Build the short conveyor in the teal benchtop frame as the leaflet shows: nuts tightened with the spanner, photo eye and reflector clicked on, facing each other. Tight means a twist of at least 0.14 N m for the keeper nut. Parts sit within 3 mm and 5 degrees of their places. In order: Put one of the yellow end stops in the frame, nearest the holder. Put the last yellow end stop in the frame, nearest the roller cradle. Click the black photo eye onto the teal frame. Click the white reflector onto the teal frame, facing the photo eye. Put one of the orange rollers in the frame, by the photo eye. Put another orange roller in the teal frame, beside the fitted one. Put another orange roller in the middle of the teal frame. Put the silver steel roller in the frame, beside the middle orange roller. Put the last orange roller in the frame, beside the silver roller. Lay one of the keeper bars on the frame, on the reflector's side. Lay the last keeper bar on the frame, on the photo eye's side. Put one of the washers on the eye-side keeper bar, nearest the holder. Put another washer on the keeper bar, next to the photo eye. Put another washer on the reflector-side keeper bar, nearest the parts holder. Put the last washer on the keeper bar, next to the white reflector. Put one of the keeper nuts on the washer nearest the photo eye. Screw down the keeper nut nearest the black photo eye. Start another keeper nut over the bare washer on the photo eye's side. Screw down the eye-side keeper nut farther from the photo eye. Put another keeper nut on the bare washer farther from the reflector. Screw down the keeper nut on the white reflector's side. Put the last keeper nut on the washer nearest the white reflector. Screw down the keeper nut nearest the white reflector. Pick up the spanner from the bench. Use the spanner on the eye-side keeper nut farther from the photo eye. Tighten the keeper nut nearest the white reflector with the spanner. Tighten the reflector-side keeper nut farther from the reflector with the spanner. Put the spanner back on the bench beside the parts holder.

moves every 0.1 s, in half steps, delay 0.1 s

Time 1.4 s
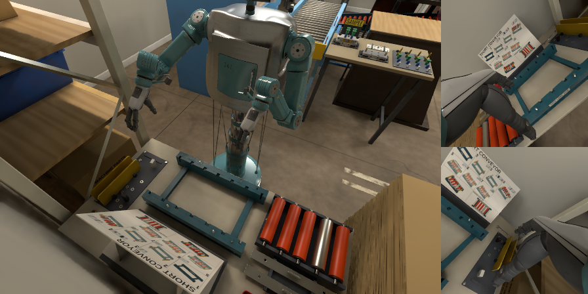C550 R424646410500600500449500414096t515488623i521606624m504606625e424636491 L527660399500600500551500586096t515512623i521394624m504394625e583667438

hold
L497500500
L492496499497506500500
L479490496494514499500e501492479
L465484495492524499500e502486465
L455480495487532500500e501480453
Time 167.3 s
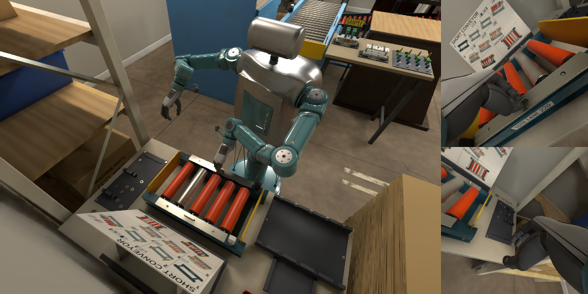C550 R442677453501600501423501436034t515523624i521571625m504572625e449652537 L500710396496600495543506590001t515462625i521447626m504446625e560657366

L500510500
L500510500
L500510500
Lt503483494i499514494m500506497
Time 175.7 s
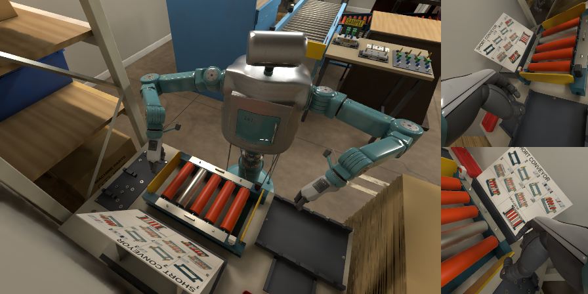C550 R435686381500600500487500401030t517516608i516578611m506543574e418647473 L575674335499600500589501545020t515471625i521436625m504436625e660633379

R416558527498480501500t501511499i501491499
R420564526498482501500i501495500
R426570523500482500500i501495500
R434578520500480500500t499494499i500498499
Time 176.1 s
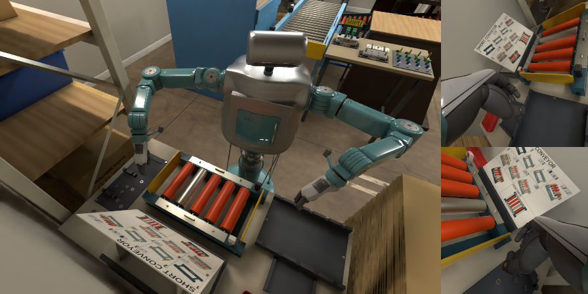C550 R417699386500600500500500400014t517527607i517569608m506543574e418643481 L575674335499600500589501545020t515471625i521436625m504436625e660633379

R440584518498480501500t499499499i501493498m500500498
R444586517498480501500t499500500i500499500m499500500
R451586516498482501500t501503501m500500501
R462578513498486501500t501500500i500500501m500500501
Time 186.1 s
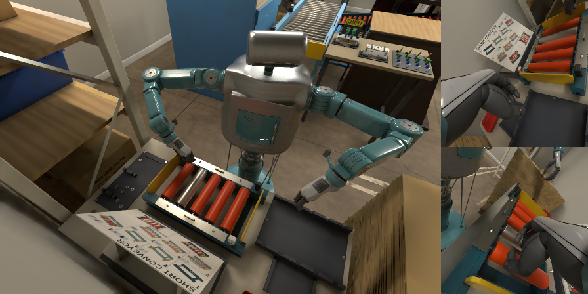C550 R457704402501600500581499441011t517528606i518566608m506543574e419644482 L575674335499600500589501545020t515471625i521436625m504436625e660633379

R400492465500522500500
R400496465500522503500
R398502466500522503500
R401508467500522500500
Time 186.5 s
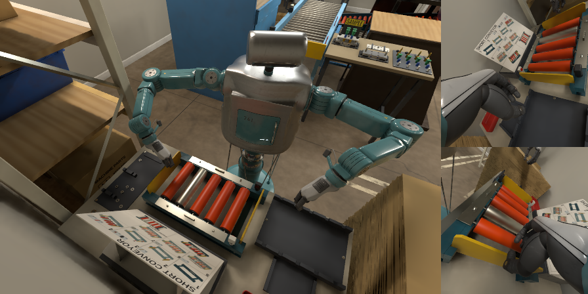C550 R436702395501600499570499429011t517528606i518566608m506543574e419645481 L575674335499600500589501545020t515471625i521436625m504436625e660633379

R405526469500522500500
R412544471500522503500
R418560471500522503500
R422568473500522503500
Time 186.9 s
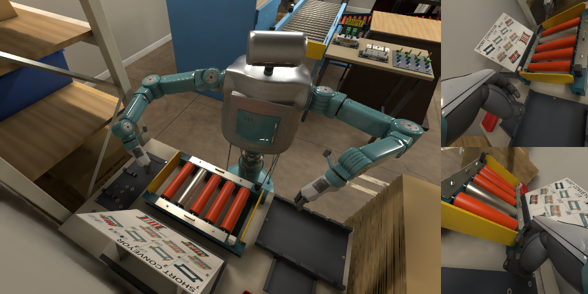C550 R416707388502600499558498418011t517528606i518566608m506543574e419651474 L575674335499600500589501545020t515471625i521436625m504436625e660633379

R425570473501522502500e511536447
R426568475500522503500e513532443
R434562476500520503500
R447556481500516503500
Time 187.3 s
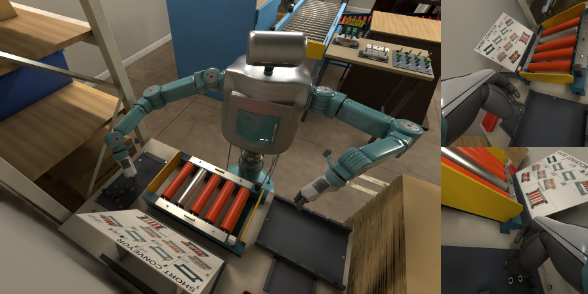C550 R399721383502600499544498410011t517528606i518566608m506543574e421659463 L575674335499600500589501545020t515471625i521436625m504436625e660633379

R467544488500510503500
R485534494
R495520497
hold
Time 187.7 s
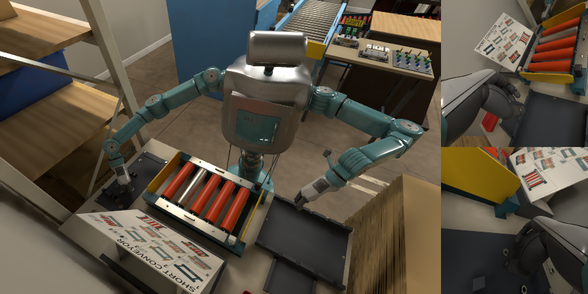C550 R392730381501600499537498407011t517528606i518566608m506543574e425664453 L575674335499600500589501545020t515471625i521436625m504436625e660633379

hold
hold
hold
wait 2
R498512501
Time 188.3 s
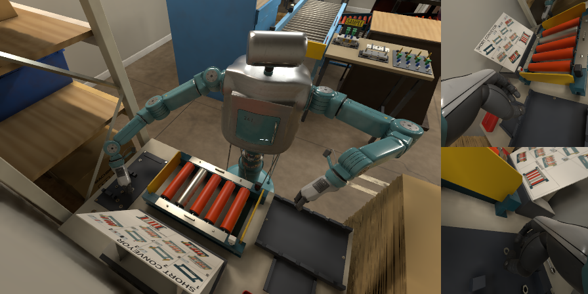C550 R391731380501600499537499407011t517528606i518566608m506543574e425664452 L575674335499600500589501545020t515471625i521436625m504436625e660633379

R498524501
R500526500
R502522499
R500518500
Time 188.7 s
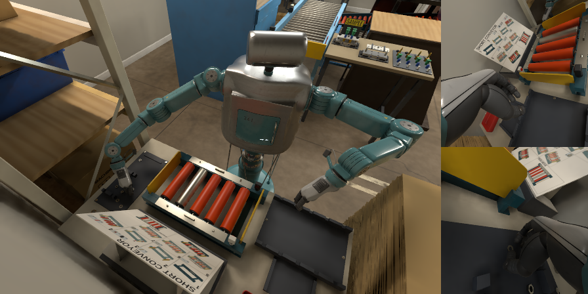C550 R391736381501600499537499407011t517528606i518566608m506543574e427666450 L575674335499600500589501545020t515471625i521436625m504436625e660633379

R500514500
hold
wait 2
Rt500505500i500495500
hold
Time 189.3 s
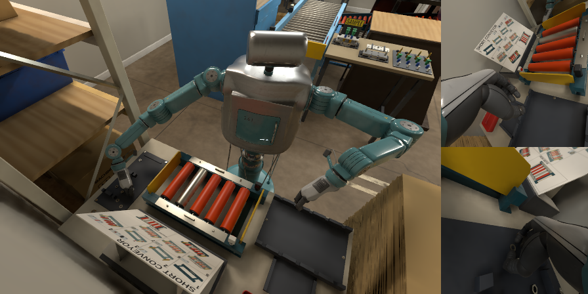C550 R391737380501600499537499407011t517529606i518565607m506543574e428667448 L575674335499600500589501545020t515471625i521436625m504436625e660633379

hold
R500504500i500496500
Ri500496501
Rt500501501i500496501
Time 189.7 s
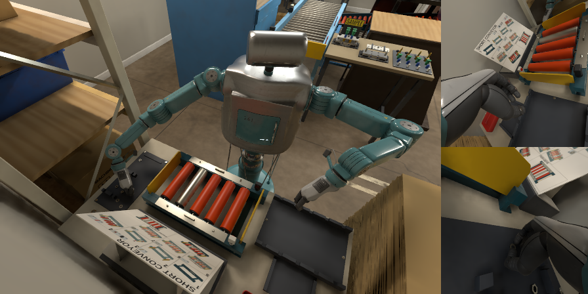C550 R391737380501600499537499407004t517533606i518560607m506543574e428667448 L575674335499600500589501545020t515471625i521436625m504436625e660633379

Rt500498500i500501500
Rt500500499i500499499m500500498
Rm500500497
Rt500502500i500498500m500500497
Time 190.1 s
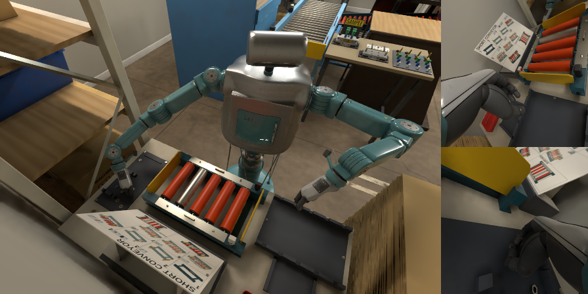C550 R391737380501600499537498407003t517533606i518559607m507543573e428667447 L575674335499600500589501545020t515471625i521436625m504436625e660633379

Rm500500497
Rm500500497
hold
R501492502i500498499
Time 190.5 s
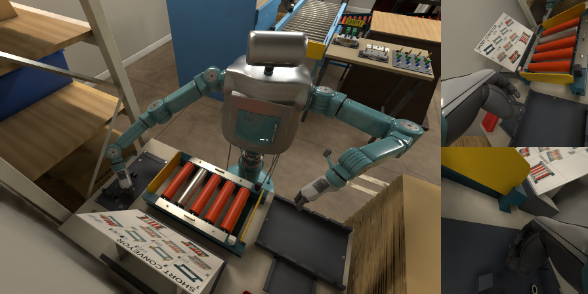C550 R391737380501600499537498407003t517533606i518559607m507543570e428667447 L575674335499600500589501545020t515471625i521436625m504436625e660633379

R503468503
R514442501500498500500
R534428501500494500500
R554422500500492500500
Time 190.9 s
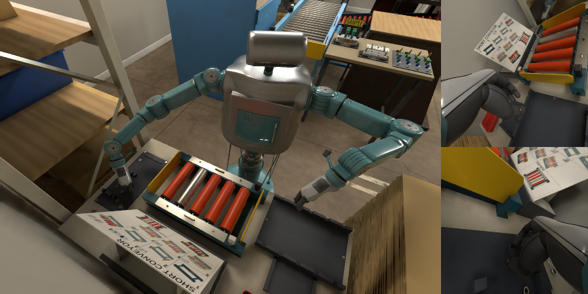C550 R393729380500600499538499408003t517533607i518558607m507543569e425665454 L575674335499600500589501545020t515471625i521436625m504436625e660633379

R565420501500490500500e476458553
R571418502500488497500e482454545
R574416502500488497500
R581426502500488497500
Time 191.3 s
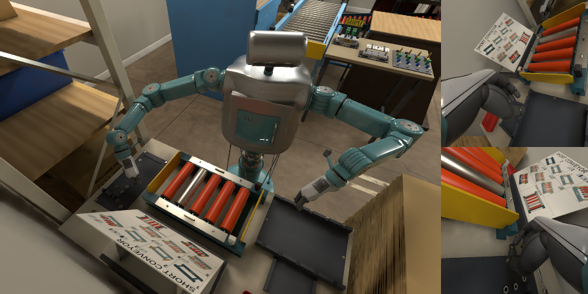C550 R407712381500600499545499411003t517533607i518558607m507543569e420656465 L575674335499600500589501545020t515471625i521436625m504436625e660633379

R591444501499488498500
R601464501499488498500
R608484500502488499500
R611498500502488499500
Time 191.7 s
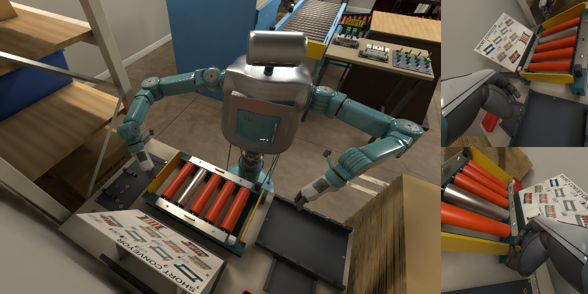C550 R427702381500600499552499415003t517533607i518558607m507543569e419651471 L575674335499600500589501545020t515471625i521436625m504436625e660633379

R611506500500488497500
R609510502499488498500
R609512502499488498500
R609512502500488497500
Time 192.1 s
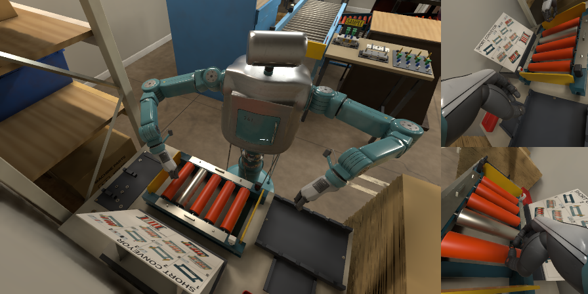C550 R450703381500600499559499420003t517533607i518558607m507543569e419653470 L575674335499600500589501545020t515471625i521436625m504436625e660633379

R609510502502490499500e508522462
R611510500500490500500
R611510500500488500500
R609510502500488500500
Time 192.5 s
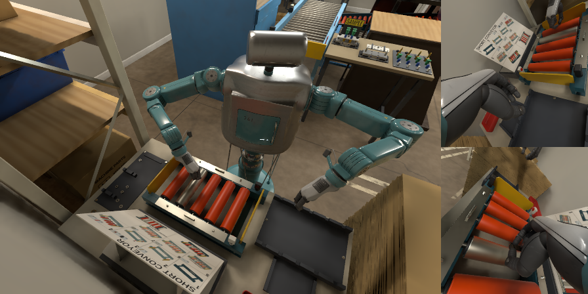C550 R474705381500600499566499424003t517533607i518558607m507543569e421658462 L575674335499600500589501545020t515471625i521436625m504436625e660633379

R609510502500488500500
R609510502499488498500
R609510502499488498500
R609510502500488500500
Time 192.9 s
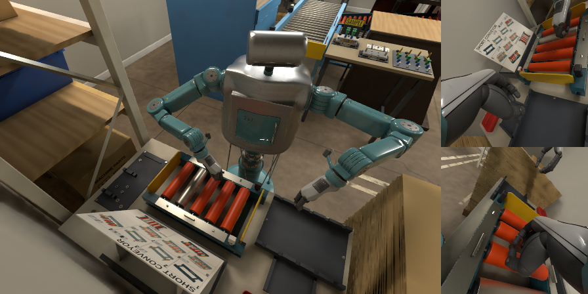C550 R497708381501600499572499430003t517533607i518558607m507543569e427667450 L575674335499600500589501545020t515471625i521436625m504436625e660633379

R609510502500488500500
R602510502500490500500
R588512501500492500500
R564516500499494498500e538518464
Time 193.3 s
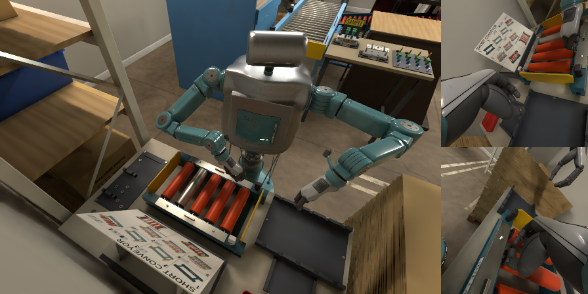C550 R519710382500600500577500436003t517533607i518558607m507543569e438675436 L575674335499600500589501545020t515471625i521436625m504436625e660633379

R534524501499496498500
R513522500
R504512502i500498500m500500499
R500504500
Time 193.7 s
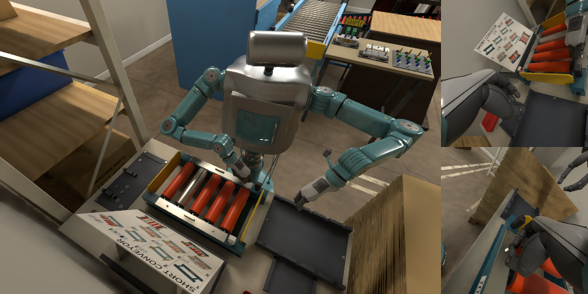C550 R526714382501600499579499438003t517533607i518558607m507543569e444679431 L575674335499600500589501545020t515471625i521436625m504436625e660633379

Rt501503499
hold
hold
hold
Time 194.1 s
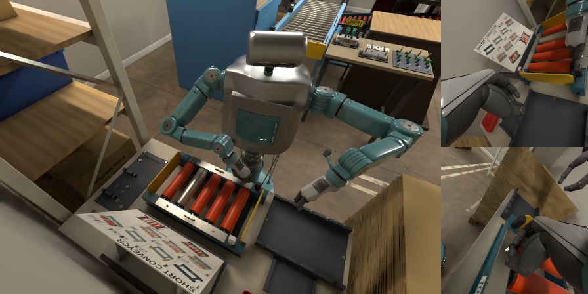C550 R526714382501600499579499438002t518533607i518558608m507543568e444679431 L575674335499600500589501545020t515471625i521436625m504436625e660633379

hold
R500502500
R500506500
R499510498
R499512498
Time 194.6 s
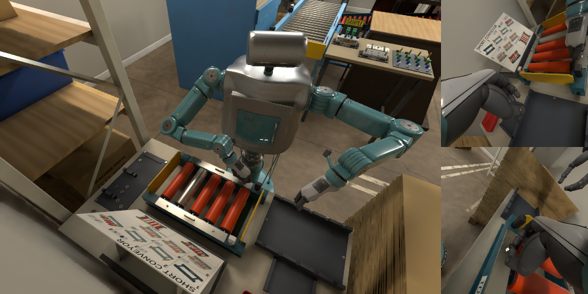C550 R526715382501600499579499438002t518534607i518558608m507543568e444679431 L575674335499600500589501545020t515471625i521436625m504436625e660633379

R500512500
R500512500
R502512499
R502510499
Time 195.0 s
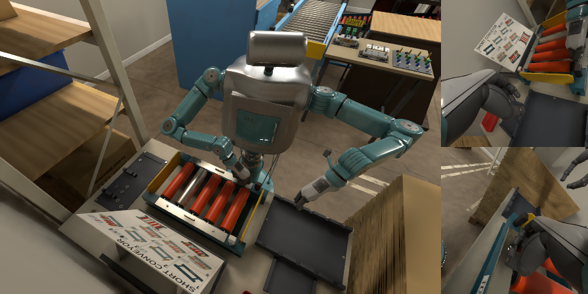C550 R526717382501600499579499438002t518534607i518558608m507543568e444680432 L575674335499600500589501545020t515471625i521436625m504436625e660633379

R500506500
hold
hold
R500500500t500502499
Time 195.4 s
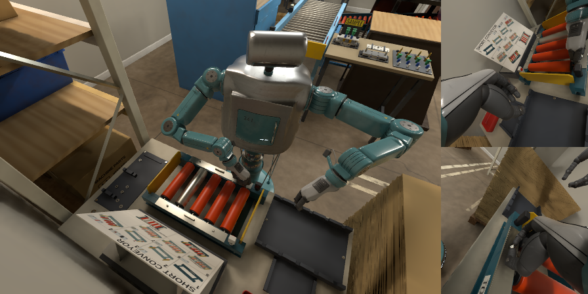C550 R526719381501600499579499438002t518534607i518558608m507543568e444680433 L575674335499600500589501545020t515471625i521436625m504436625e660633379

R500498500t500501500i500499500
Rt500499500i500501500
Rt500498500i500502500
Rt500497500i500503500
Rt500494501i499507500m500500503
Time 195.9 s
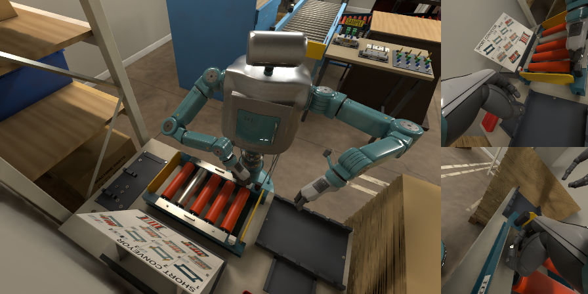C550 R526718381501600499579499438003t518533607i518559608m507543568e444680433 L575674335499600500589501545020t515471625i521436625m504436625e660633379

Rt500496500m500500504
Rm500500505
Ri500501499
hold
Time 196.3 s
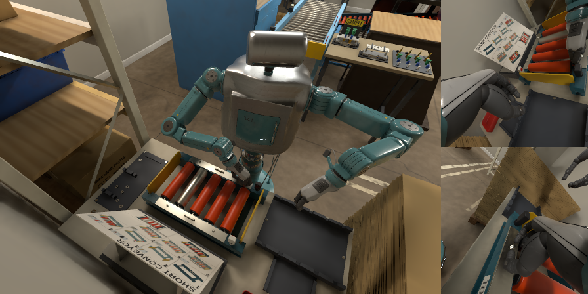C550 R526718381501600499579499438011t518528607i517566608m507543572e444680433 L575674335499600500589501545020t515471625i521436625m504436625e660633379

R500496500m500500501
R497472500
R487448497500502500500
R454450491500510500500
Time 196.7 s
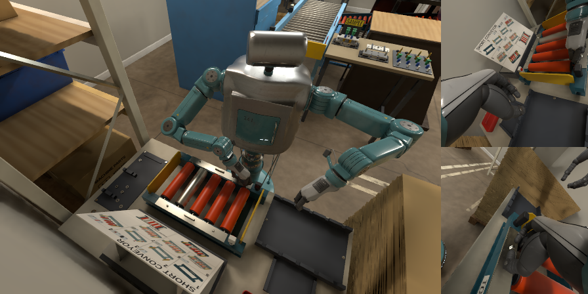C550 R525716381501600499579499438011t518528607i518566607m507543574e444680432 L575674335499600500589501545020t515471625i521436625m504436625e660633379

R417466487500522500500
R395480485500528500500
R391488483502530499500
R390490481503530500500
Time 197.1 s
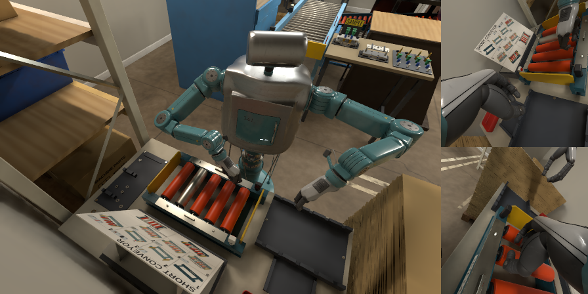C550 R511708379501600499570498428011t518528607i518566607m507543574e435673438 L575674335499600500589501545020t515471625i521436625m504436625e660633379

R388492480501530502500
R388492480498530501500
R388492482500530500500
R390492481500530500500
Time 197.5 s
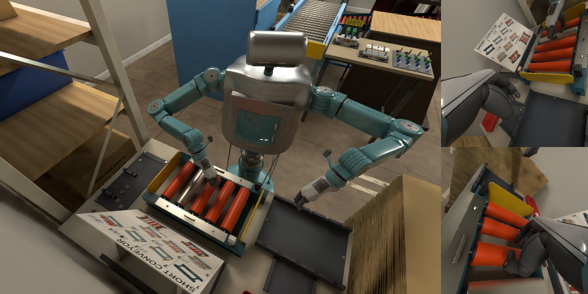C550 R487706375501600499552499415011t518528607i518566607m507543574e427667450 L575674335499600500589501545020t515471625i521436625m504436625e660633379

R390492481500530500500
R390492481500528503500
R390490481500528503500
R390490481500530500500
